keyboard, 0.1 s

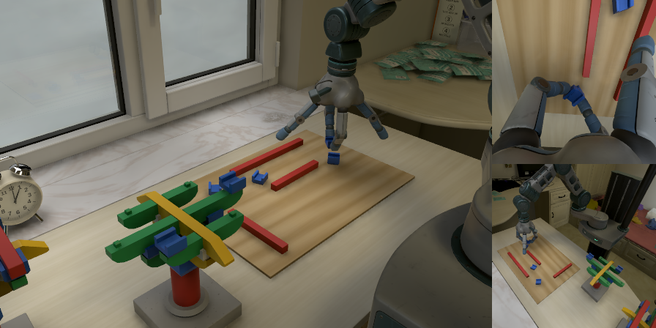R 202 485 941, -1 100 1, -7 -1 100, 25, tips 0 -22 157, 120 0 142, 0 21 158, -117 0 144. Base. Camera 568, 0 51 86, 100 -1 0

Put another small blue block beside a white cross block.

> a14 r8 s17 q1 x15
